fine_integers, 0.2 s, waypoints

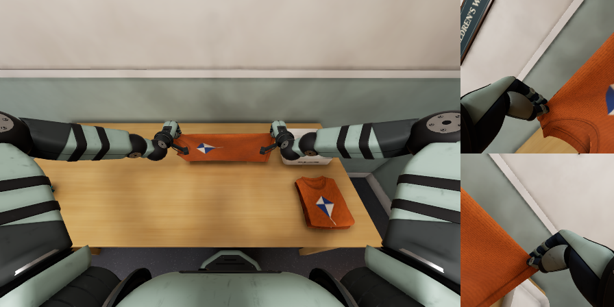R 624 -185 251, 55 1 -84, 84 0 55, 0, tips 11 32 105, 14 44 105, 3 42 105, -10 38 102. L 620 230 251, 54 1 -84, -84 0 -54, 0, tips 13 -29 105, 18 -41 105, 4 -42 106, -11 -39 103. Base. Head 0 52. Camera 130 0 734, 61 0 -79, 0 -100 0
62439,-18472,25056,18894,19010,5740,0,1137,3182,10471,1418,4364,10546,339,4212,10497,-1032,3834,10210,62025,23017,25113,-18970,18951,-5475,0,1263,-2885,10500,1817,-4072,10504,438,-4202,10554,-1051,-3861,10251,0,0,0,4,9082

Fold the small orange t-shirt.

60528,-18567,23151,19004,19112,5598,0,1538,5458,9511,1649,2979,9944,406,3625,10186,-1031,3826,10210,60137,23000,23320,-19074,19067,-5346,0,1521,-5347,9447,1589,-2729,9924,378,-3573,10230,-1048,-3919,10243,6,3,2,1,9082
